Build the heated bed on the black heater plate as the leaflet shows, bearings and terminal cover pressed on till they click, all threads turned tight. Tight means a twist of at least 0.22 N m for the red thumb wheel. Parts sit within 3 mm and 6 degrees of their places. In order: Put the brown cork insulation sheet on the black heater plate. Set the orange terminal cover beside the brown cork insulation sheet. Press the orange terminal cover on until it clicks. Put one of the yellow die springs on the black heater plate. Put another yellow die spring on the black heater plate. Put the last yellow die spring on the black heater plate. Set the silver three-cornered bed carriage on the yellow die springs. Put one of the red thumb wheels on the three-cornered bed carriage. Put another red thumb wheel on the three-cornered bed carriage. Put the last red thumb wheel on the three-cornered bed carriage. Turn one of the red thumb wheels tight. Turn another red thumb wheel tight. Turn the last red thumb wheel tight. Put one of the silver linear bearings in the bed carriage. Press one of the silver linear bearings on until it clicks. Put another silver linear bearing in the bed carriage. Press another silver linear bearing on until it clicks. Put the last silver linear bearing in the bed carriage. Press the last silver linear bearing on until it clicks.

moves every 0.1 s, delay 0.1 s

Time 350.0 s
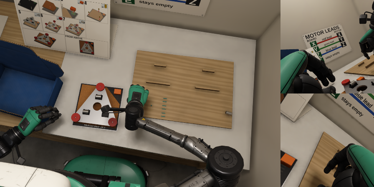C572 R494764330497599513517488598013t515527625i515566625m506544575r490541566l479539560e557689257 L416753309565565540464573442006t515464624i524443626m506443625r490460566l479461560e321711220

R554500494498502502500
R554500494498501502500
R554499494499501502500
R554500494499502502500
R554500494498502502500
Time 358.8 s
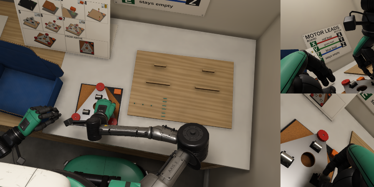C572 R461770315503600499510501599002t516536624i516560625m506545563r490543556l478542551e539701276 L416753309565565540464573442006t515464624i524443626m506443625r490460566l479461560e321711220

R500503499
R500503500
R500503500
R499503500
R499504500
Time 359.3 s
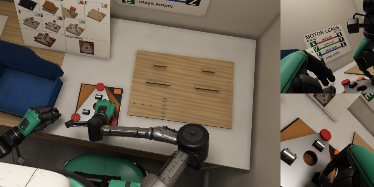C572 R461771315503600499508500600002t516536624i516560625m506545563r490543556l478542551e539701276 L416753309565565540464573442006t515464624i524443626m506443625r490460566l479461560e321711220

R500503500
R499502500
hold
R498500500
R498499500
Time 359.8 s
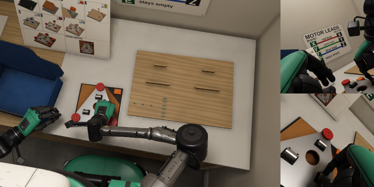C572 R460773314503600499508501600002t516536624i516560625m506545563r490543556l478542551e539702276 L416753309565565540464573442006t515464624i524443626m506443625r490460566l479461560e321711220

R498499500
Rt501508498i501492498
Rt500503499i500497499
Rt500499500i500501500
Rt500499500i500501500
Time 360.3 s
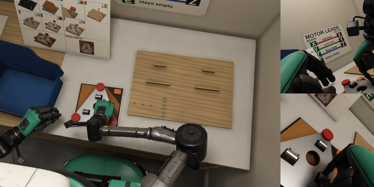C572 R460773314503600499508501600003t515535624i516560625m506545563r490543556l478542551e538702276 L416753309565565540464573442006t515464624i524443626m506443625r490460566l479461560e321711220

Rt500498500i500502500
Rt500498500i500502500
Ri500503500
hold
Ri500501500
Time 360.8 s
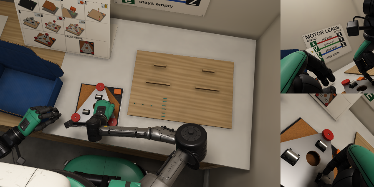C572 R459773315503600499508501600007t515532624i516563625m506545563r490543556l478542551e538702276 L416753309565565540464573442006t515464624i524443626m506443625r490460566l479461560e321711220

Rt500498500m500498503r500498504l501498504
Rm500499504r500499504l500499503
Rt500498500m500499508r500498507l501498506
Ri499500500
Rt500499500m500500503r500500504l500500502
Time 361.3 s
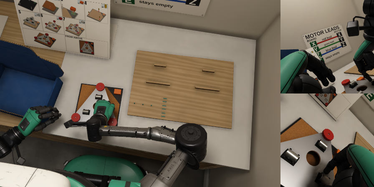C572 R459773315503600499508501600009t515530624i516564625m507543569r490541561l478540556e538702276 L416753309565565540464573442006t515464624i524443626m506443625r490460566l479461560e321711220

Rm500500502r500500502l500500502
Rm500500502r500500502
R500498500r500500502l501499503
R500495500m500500502r500500502l501500501
R500494500l501500501
R500494500
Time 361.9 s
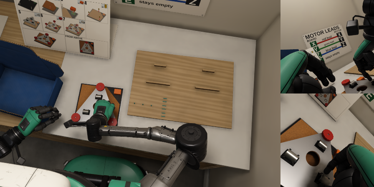C572 R459772315503600499508500600010t515529624i515565625m507543573r490541566l479539559e538702276 L416753309565565540464573442006t515464624i524443626m506443625r490460566l479461560e321711220

R500494500
R500494500
R501494501500500501500
R502495502t500503500i500497500
R504496504500503502500t500505500i501495500
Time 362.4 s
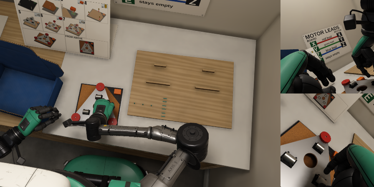C572 R459769315502600499508501600010t515529624i515565625m507543574r490541566l479539560e539701276 L416753309565565540464573442006t515464624i524443626m506443625r490460566l479461560e321711220

R505497506501505503500t500505500
Rt500505500i501495500
R501500502t500504500i500495500
Rt500504500i500495500
R500500500t500504500i500495500
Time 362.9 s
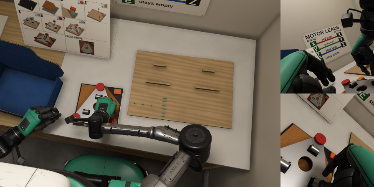C572 R461768317499600500512500599000t515536624i516558626m507543574r490541566l479539560e541701275 L416753309565565540464573442006t515464624i524443626m506443625r490460566l479461560e321711220

Rt500505500i501495500
Rt500505500i501496500
Rt500505498i501494498
R500500499t502516494i503483493m500500498r500500498l500500498
Rt502519492i504480491m500500497r500500497
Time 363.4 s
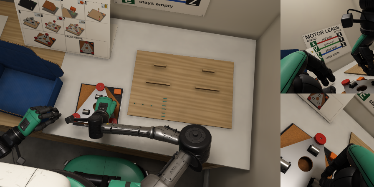C572 R461768317499600500512500599000t515541625i517553626m507543574r490541566l479539560e541701275 L416753309565565540464573442006t515464624i524443626m506443625r490460566l479461560e321711220

Rt501510497i501489496m500500497l501500497
R500500500500501500500t500503499i499496499m500500497r500500497l501501497
Rm500500497r500500497
R499501499500500500500m500500497r500500497l500500498e499497502
R499504497m500501498r500501498l500500499
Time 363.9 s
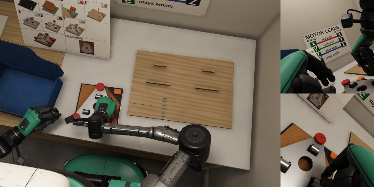C572 R461768317499600500513500599000t514541624i517552626m507543569r490541562l479540555e540701275 L416753309565565540464573442006t515464624i524443626m506443625r490460566l479461560e321711220

R499506497t501504498
R499508498i501496499
R499509499m500500501
R500509499
R500507500t501504499i500497499
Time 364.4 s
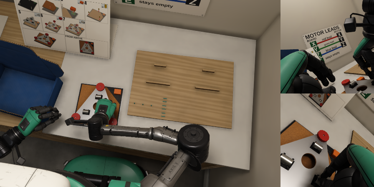C572 R460771315499600500512500599000t514540624i518551626m507544568r490541560l479540554e539702275 L416753309565565540464573442006t515464624i524443626m506443625r490460566l479461560e321711220

Rt501507498i500494498m500500501r500500501l500500501
Ri501494498r500500502
Rt502508498i501494498m500500502l500500502
Ri501494498
R502507500t502509498i500494498
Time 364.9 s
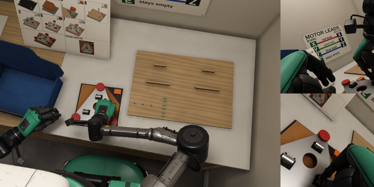C572 R460771315499600500512500599000t513539624i518550625m507544570r490541562l478540556e539702275 L416753308565565540464573442006t515464624i524443626m506443625r490460566l479461560e321711220

R502510500
R501511500i500494498
hold
R502511501t503509498
hold
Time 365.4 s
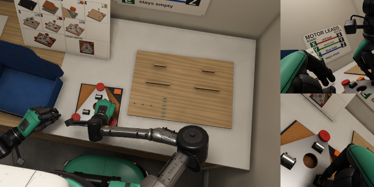C572 R460771315499600501512499599000t512540624i517550625m507544570r490541562l478540556e539702275 L416753308565565540464573442006t515464624i524443626m506443625r490460566l479461560e321711220

hold
R503500501t503506498i501496498r500499501 L500494507t500505500i500494500m500494500
R504489501t502494500i499508501m500499502l500500501 L499489513t500511500i500489500m500489500
R509477501501501505500t501481500i498521501m500499504r500500502l501499503e515487492 L498489515t500516500i500484500m500484500
R514470499503503510500t501478500i498526501r500500502 L498492513t500515500i500485500m500485500
R521470498504505514500i499523499r500500502l500500502 L498495510
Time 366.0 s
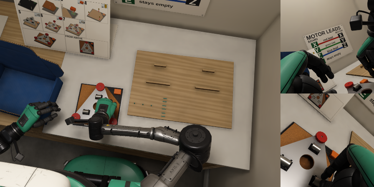C572 R462767316497600500513500599000t514534625i516556627m507543572r490541563l478540558e542700274 L415750313565565540464573442026t515473624i524433626m506433625r490460566l479461560e320710223

R526472498504506517500i500510499r500500502l500500501 L498496509m500496500
R531479498504506517500i500503499r500500501 L498498510
R534487498504506517500 L499499511
R536494499504506517500 L498500512
R538498499505506518500 L498500512
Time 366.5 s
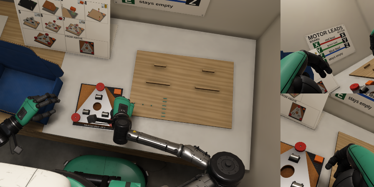C572 R475754315469595509524498597028t515517625i515576625m507543574r490541566l479539560e560692251 L415748318565565540464573442045t515483624i524423626m506423625r490460566l479461560e319711228

R539500498505506518500 L498499512
R540501498504506517500 L498499512
R538501498504506516500 L497500513
R535501498504505515500 L498500512
R521501499502503510500 L498500507
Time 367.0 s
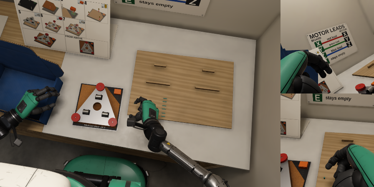C572 R494753315443580521535500594028t515517625i515577625m507543574r490541566l479539560e566682225 L413748325565565540464573442045t515483624i524423626m506423625r490460566l479461560e318711234

R507501500 L499500502
R500500500
hold
hold
hold
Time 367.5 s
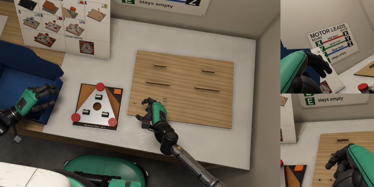C572 R499753315437574524537501593028t515517625i515577625m507543574r490541566l479539560e566680220 L413748327565565540464573442045t515483624i524423626m506423625r490460566l479461560e318711235

hold
hold
hold
hold
hold
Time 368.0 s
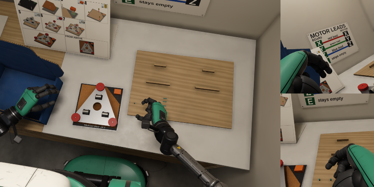C572 R499753315437574524537501593028t515517625i515577625m507543574r490541566l479539560e566680220 L413748327565565540464573442045t515483624i524423626m506423625r490460566l479461560e318711235

hold
hold
hold
hold
hold
hold
hold
hold
hold
hold
hold
R500500500
done
